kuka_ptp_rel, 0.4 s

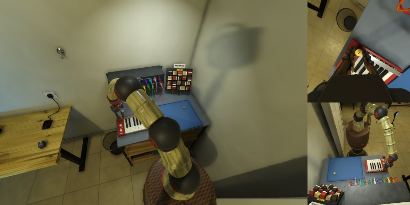R joints -7 37 28 75 0 40 -9, 686 82 71, 0 0 -100, 28 -96 0, 24. Torso joints 273. Base. Camera 44 151 960, 54 -36 -76, -55 -84 0

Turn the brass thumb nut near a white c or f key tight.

PTP_REL {A1 0.05, A2 -0.08, A3 0.11, A4 -0.02, A5 0.10, A6 -0.03, A7 32.80}
GRIP(18.9)
